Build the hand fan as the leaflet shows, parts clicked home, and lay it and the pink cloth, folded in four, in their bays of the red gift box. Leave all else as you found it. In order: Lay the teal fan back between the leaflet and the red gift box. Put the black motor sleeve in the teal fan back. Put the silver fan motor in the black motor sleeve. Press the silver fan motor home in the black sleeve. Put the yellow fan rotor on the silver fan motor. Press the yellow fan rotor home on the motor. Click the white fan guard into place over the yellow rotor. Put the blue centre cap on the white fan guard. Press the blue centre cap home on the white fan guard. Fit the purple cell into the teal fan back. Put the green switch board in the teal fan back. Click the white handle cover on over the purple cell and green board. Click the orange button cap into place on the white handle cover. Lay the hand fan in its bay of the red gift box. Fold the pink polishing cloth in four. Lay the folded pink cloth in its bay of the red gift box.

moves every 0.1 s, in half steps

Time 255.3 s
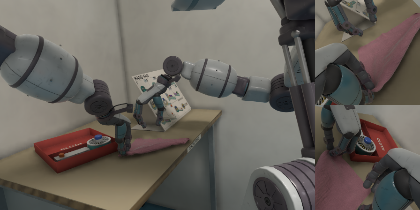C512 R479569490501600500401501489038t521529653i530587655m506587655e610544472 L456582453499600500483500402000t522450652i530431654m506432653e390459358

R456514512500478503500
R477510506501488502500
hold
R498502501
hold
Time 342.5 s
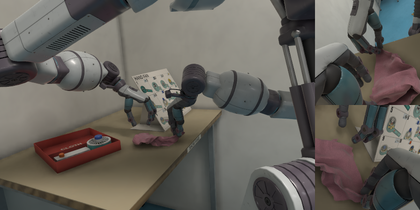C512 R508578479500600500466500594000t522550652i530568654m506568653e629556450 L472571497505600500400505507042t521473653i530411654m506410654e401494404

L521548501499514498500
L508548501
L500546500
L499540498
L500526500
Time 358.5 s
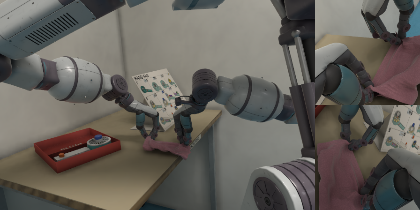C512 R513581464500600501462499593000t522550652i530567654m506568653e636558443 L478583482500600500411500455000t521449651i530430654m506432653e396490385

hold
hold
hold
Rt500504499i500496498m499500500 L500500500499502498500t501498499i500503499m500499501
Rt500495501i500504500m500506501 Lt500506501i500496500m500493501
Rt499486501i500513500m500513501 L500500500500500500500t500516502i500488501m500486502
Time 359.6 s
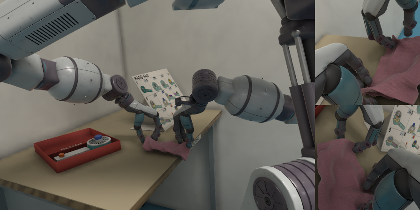C512 R513582464500600501462499593032t522532653i530584655m506584654e636558443 L478583482500600500411500455031t521468653i530416655m506416654e396490385

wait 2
R500498500 L500498500
R500492500 L500494500
R501484502e497498510 L500484503
R502474503e495496514 L500472503500502500500
R503464508e492496516 L503462500500508500500
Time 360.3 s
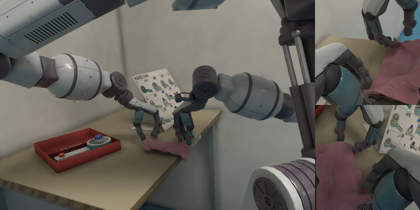C512 R514578464500600501462499593032t522532653i530584655m506584654e635558444 L478579483500600500410500456031t521468653i530416655m506416654e395489385

R504450512e489494519 L506454495500514500500
R508442519e489492524 L513452487500524500500
R510438533e490486533 L520452480500536500500
R515438549e495482539 L531462471500548500500
R519440564e501478543 L540474464498558501500
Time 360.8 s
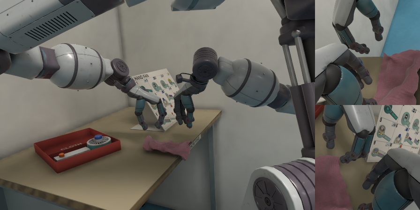C512 R516563472500600501462499593032t522532653i530584655m506584654e633555451 L483568478500600501401500484031t521468653i530416655m506416654e395486387

R523446571e509476544 L545486460498564501500
R523452578e513472543 L546494459498566501500
R526458581e519472541 L542500462498564501500
R527466583e524472537 L538504465497558500500
R530474583e529472533 L531508471497546500500
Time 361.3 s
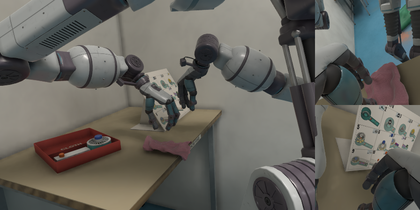C512 R522552492500600500462500593032t522532653i530584655m506584654e637548461 L494567468501600501407501536031t521468653i530416655m506416654e398492398

R530480583e531472529 L521506481498532501500
R529484579e530474525 L511504489498520501500
R524486570e524478521
R519488556e519482518
R512492539e514488512
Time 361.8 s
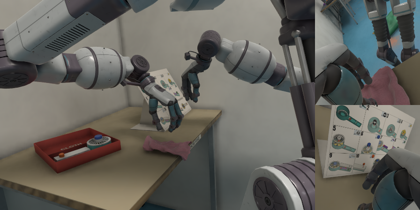C512 R529549510500600500462500593032t522532653i530584655m506584654e643542468 L496567466500600500412500547031t521468653i530416655m506416654e400495402

R509496521
R505498509
hold
hold
hold
L500508500
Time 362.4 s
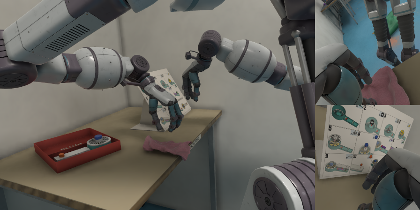C512 R529548512500600501462500593032t522532653i530584655m506584654e644541469 L496568466500600500412500547031t521468653i530416655m506416654e400495403

L501520502499500498500
L502536503498500497500
L504546505499500496500
L504552505499500496500
L502550503499500496500
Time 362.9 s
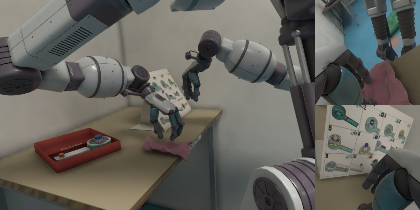C512 R529548512500600501462500593032t522532653i530584655m506584654e644541468 L496578467503600499412504547031t521468653i530416655m506416654e402499403

L500544503498500497500
L500534500
L501522502
L500512500
L500506500
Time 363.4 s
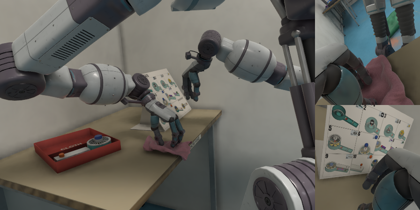C512 R529548512500600501462499593032t522532653i530584655m506584654e644541469 L497584467504600498412505547031t522468653i530416655m506416654e404503403

hold
L500504500499500498500
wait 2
Lt499501501
hold
L502502499
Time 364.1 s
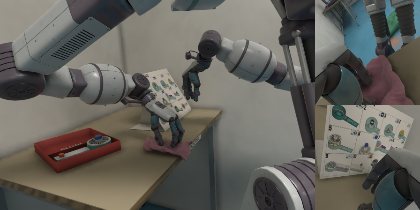C512 R529548512500600501462499593032t522532653i530584655m506584654e644541468 L497584467504600498412505547031t522468654i530416655m506416654e404503403

L505502496t499502500
L511502494
L515502490t499501500
L521502488
L523500487t499498499
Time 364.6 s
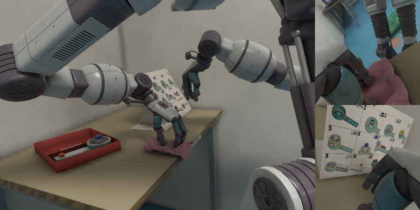C512 R529548512500600501462500593032t522532653i530584655m506584654e644541468 L500584466505600498412505547035t521471654i530416655m506416654e405503403

L522500486t499497499
L519500488t500497499
L515500490t501499500
L511500494
L508502497
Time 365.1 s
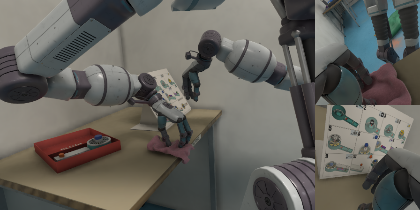C512 R529548512500600501462499593032t522532653i530584655m506584654e644541469 L504584463505600497412505547032t521469653i530416655m506416654e405505404

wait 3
Lt500499500
L500500500
L500498500500500500500
L500496500
L500486500502500503500
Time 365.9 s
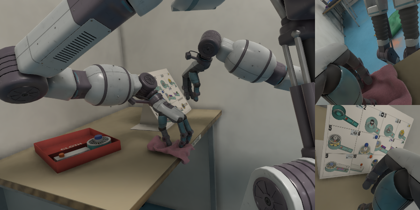C512 R529548512500600501462500593032t522532653i530584655m506584654e644541468 L504583463505600498412505547032t521468653i530416655m506416654e405505404

L502476499505500506500i500499500
L506464495507500512500t500504500i500496500m500496500
L513458490509498518500t500507500i500493500m500492500
L522460483514500527500t500510500i500490500m500490500
L530466477518500536500t500511500i500489500m500489500
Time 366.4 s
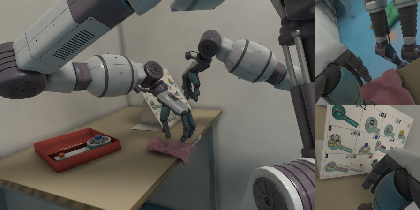C512 R529548512500600501462500593032t522532653i530584655m506584654e644541469 L506575462491600505412490547046t521475653i530409655m506408654e405502406

L541478468523500546500t500510500i500490500m500490500
L550492466525500551500t500507500
L554510462528500555500
L557526463529500553500
L552536466525500549500
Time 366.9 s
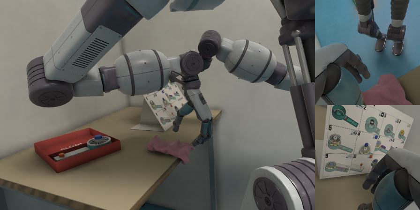C512 R529548512500600501462500593032t522532653i530584655m506584654e644541469 L514573455455586524424449540065t521485653i530399655m506399654e418514422

L546544471522498544500
L536546477518498536500
L526546482515500529500
L516536488510502520500
L509526493505502513500
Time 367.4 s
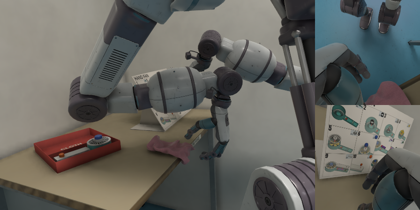C512 R529548512500600501462500593032t522532653i530584655m506584654e644541469 L523583450430560538447420528066t521485653i530399655m506398654e438529433

L505516496502500506500
hold
hold
hold
L494506499t500499500i500501500m500502500
